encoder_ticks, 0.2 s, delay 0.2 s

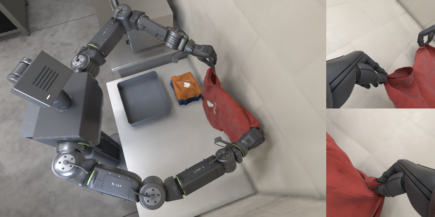R joints 77 25 -71 51 -57 12 129, 792 -99 460, 62 41 -67, 55 37 74, 0, tips 11 34 105, 18 41 105, 1 41 106, -10 38 102, -23 40 92. L joints 101 60 -94 104 50 -25 48, 639 183 542, 58 -29 -76, -69 34 -65, 0, tips 14 -38 105, 19 -45 106, 2 -39 106, -10 -38 102, -23 -40 91. Torso joints 897. Base. Camera 434 -297 1208, -3 40 -92, 100 -5 -5
2925,2328,1242,2632,1394,2187,3517,0,11,34,105,18,41,105,1,41,106,-10,38,102,-23,40,92,3199,2729,983,3237,2619,1762,2594,0,14,-38,105,19,-45,106,2,-39,106,-10,-38,102,-23,-40,91,897,0,0,2048

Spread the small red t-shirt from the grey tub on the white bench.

2930,2270,1246,2591,1399,2194,3498,0,15,59,93,16,27,98,4,32,102,-10,39,102,-23,40,92,3210,2783,976,3257,2649,1763,2562,0,16,-64,93,16,-28,99,4,-32,102,-10,-38,102,-23,-41,91,897,2,-6,2030
